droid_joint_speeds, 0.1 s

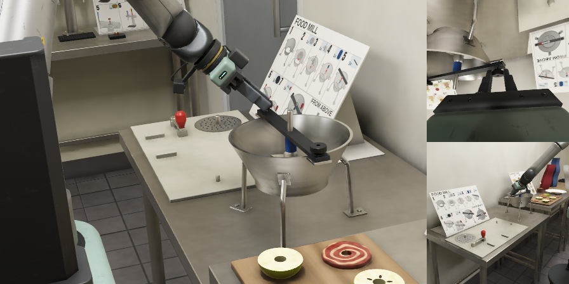R joints 29 25 -21 116 -65 32 -66, 305 -477 998, -19 -68 -71, 96 -27 0, 25. Torso joints 521. Base. Camera -955 -29 1434, 90 -24 -36, -29 -96 -7

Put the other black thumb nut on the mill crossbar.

[0.00, 0.00, 0.00, 0.00, 0.00, 0.00, 0.00, 0.64, 0.000, 0.000, 0.000, 0.00]
